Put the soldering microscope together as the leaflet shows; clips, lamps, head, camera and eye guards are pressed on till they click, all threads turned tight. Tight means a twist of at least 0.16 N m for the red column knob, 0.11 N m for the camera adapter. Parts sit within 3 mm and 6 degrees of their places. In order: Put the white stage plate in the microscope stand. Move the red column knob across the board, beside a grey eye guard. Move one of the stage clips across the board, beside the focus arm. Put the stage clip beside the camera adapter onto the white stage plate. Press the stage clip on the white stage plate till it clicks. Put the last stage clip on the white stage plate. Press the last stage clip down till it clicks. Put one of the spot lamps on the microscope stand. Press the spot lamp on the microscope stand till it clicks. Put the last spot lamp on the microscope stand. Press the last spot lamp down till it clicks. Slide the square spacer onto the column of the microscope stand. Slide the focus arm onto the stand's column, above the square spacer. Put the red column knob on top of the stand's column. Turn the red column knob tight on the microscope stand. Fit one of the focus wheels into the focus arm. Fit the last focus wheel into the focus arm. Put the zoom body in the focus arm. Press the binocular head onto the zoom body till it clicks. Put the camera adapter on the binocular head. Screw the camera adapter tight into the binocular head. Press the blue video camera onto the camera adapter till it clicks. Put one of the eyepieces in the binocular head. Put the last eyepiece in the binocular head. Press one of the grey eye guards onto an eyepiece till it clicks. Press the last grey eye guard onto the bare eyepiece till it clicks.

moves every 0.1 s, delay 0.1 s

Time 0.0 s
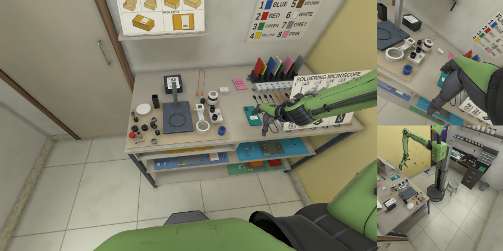C555 R577638350500600500489500599096t515488623i521606624m504606625r487607622e603527295

hold
R502497500502500500500
R507493500505500499500
R511490499508501499500
R514487498510502499500
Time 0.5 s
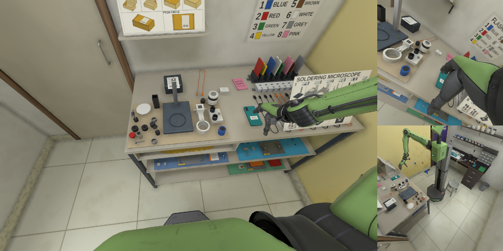C555 R580635351501600507490493599096t515488623i521606624m504606625r487607622e608529289

R515484497513502498500
R514483497515503496500
R510483496515504496500
R504484495515505496500
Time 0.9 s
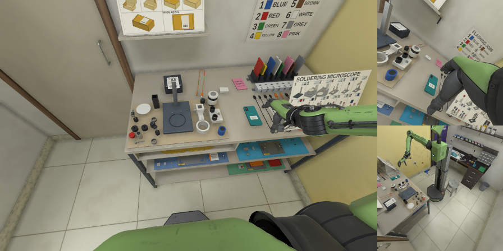C555 R586628350506596527493473596096t515488623i521606624m504606625r487607622e621541269

R497485496514505497500
R491486497513505497500
R487488498511504497500
R484489500508503498500
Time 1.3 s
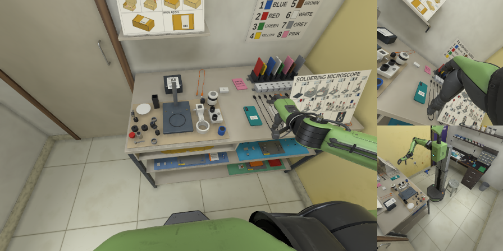C555 R583621350513589544498456590096t515488623i521606624m504606625r487607622e624570251

R483490501506502499500
R484491502505502500500
R489494502
hold
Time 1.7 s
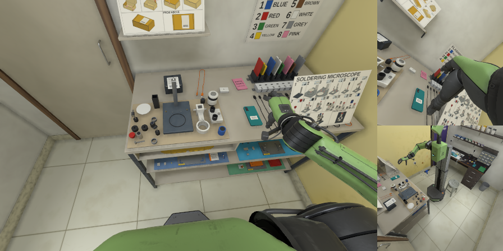C555 R578618350515586550501450586096t515488623i521606624m504606625r487607622e618589247

R499499500
R500500500500500500500
hold
hold
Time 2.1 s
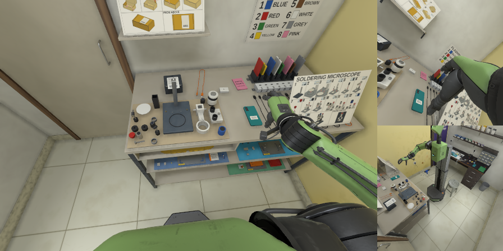C555 R577618350515585550501450586096t515488623i521606624m504606625r487607622e618590247

B500500503
B500500513
B500500526
R498500501 B500500539
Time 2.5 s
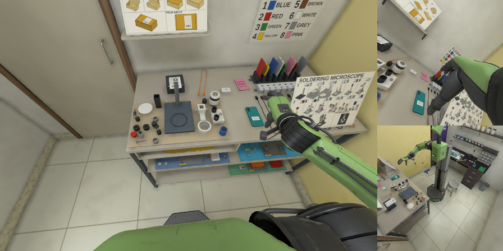C555 R577618350514585550501449586096t515488623i521606624m504606625r487607622e618590246

B500500549
B500500559
B500500566
B500500572
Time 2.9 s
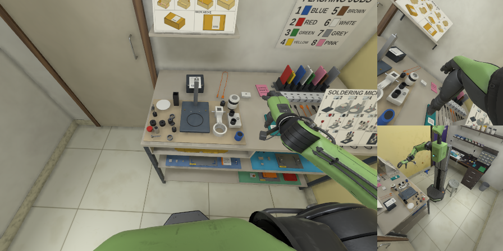C555 R577618350515585550501449586096t515488623i521606624m504606625r487607622e618591244

B500500575
B500500577
B500500576
B500500572
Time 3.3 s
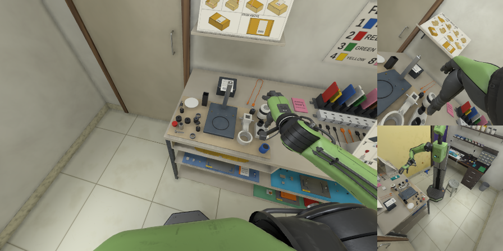C555 R577618350515585550501449586096t515488623i521606624m504606625r487607622e618590247

B500500567
B500500559
B500500550
B500500539
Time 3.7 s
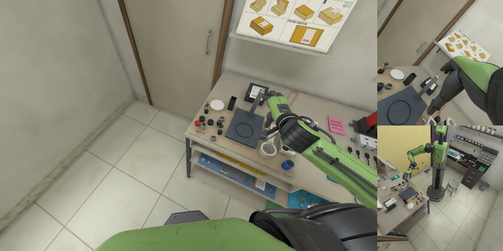C555 R577618350515585550501449586096t515488623i521606624m504606625r487607622e618590245

B500500527
B500500515
R501499500
hold
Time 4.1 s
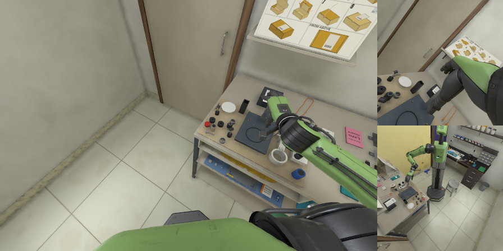C555 R577618350515585550501449586096t515488623i521606624m504606625r487607622e618590247

hold
hold
hold
hold
R500503500e500503500
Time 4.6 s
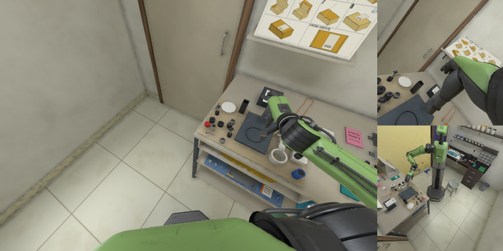C555 R577617350515585550501449586096t515488623i521606624m504606625r487607622e618590247

R500509500e500509500
R500515500e500516500
R500521500e499522499
R500525500e497528498
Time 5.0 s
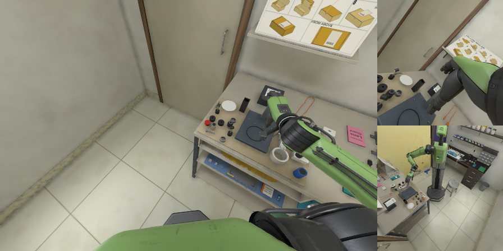C555 R577618350515585550501450586096t515488623i521606624m504606625r487607622e618589247

R499525500e498526499
R500523499e499523499
R500522499e500521500
R500522500e500522500
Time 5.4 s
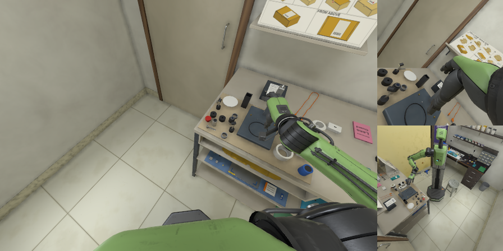C555 R577619350515586550501450587096t515488623i521606624m504606625r487607622e617592246

R500522500e500522500
R500523500e500522500
R500523499e500523499
R500523499e500522500
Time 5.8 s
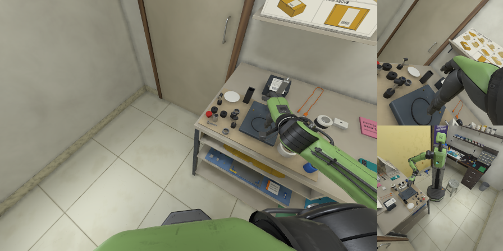C555 R577619350515586550501450586096t515488623i521606624m504606625r487607622e617591246

R500522500e500522500
R500521500e500521500
R500520500e500520500
R500518499e502517501
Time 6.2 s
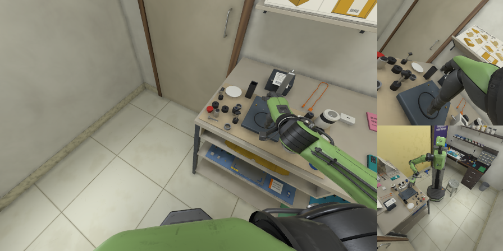C555 R577619350515586550501450586096t515488623i521606624m504606625r487607622e617592247

R500513499e504510502
R499506500e503504502
R499501500e501502501
hold
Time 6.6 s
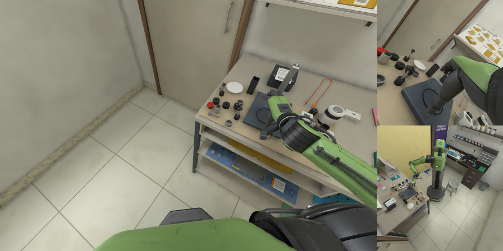C555 R577617350515585550501449586096t515488623i521606624m504606625r487607622e618590247

hold
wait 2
Rr500497501
Ri501500500m501500500r500476499
Ri502500500m502500500r501442481
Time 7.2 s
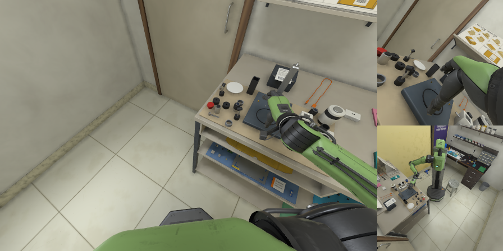C555 R577618350515585550501449586096t515488623i521606624m504606625r487605622e618590247

Rr502439455
Ri502500500r503460449
hold
Rr501499484
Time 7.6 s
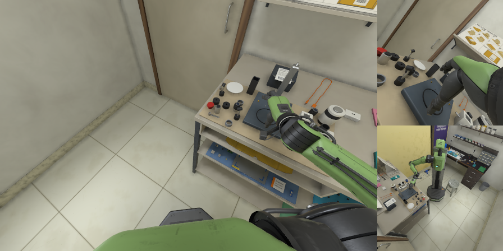C555 R577618350515585550501449586096t515488623i523606624m506606625r489541582e618590247

Rr500501494
R502500502500501500500t500501500i500498501m500499500
R506498506501503500500t500508502i500495502m500496501r500501498
R511496511502506500500t500502501i500498501m500499500r500500499
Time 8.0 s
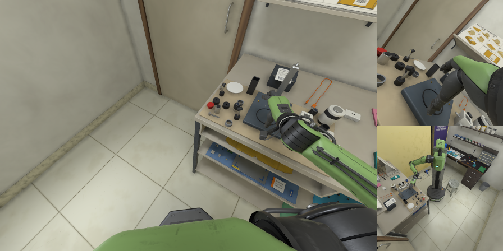C555 R578617351515585550502449586096t515488623i524605625m506606625r490540566e617591247

R515495516502510500500m500499500
R517494521502513500500r500500501
R517494527501515502500
R512494533498515505500
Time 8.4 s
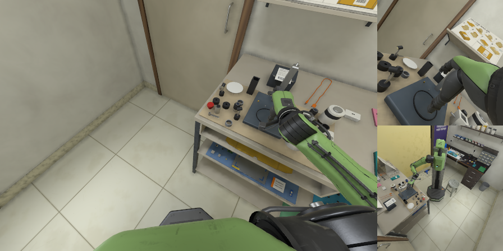C555 R585615358522584549515447584096t515490624i524602625m506604626r490540566e607605254

R498494538495513508500
R485492540493509510500
R473490537491504510500
R470492536491500509500
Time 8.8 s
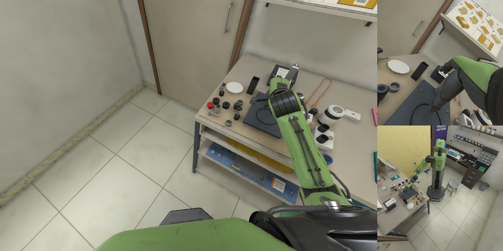C555 R583614372520590540534456583096t515490624i524602625m506604626r490541566e589617271

R475498540491498507500
R484505543490497505500
R492511543491498504500
R497516541491498503500
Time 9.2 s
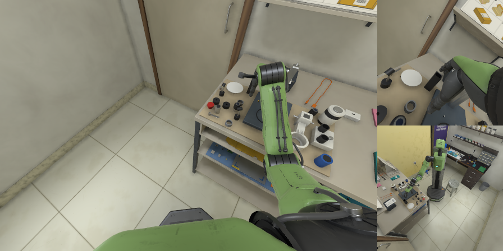C555 R572614391508597524536475590096t515490624i524602625m506604626r490541566e567612298

R497518537491498503500
R494518533492497503500
R490517528492496502500
R488517523493496502500
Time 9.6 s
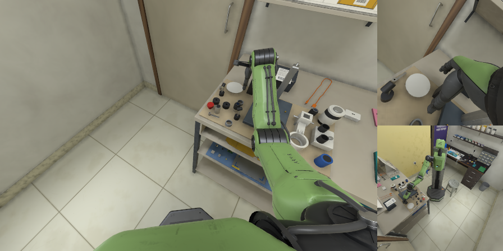C555 R569621405504599512534488593096t515490624i524602625m506604626r490541566e560603308

R488518517494496502500
R490519511495496501500
R493518507
R495515504499499501500
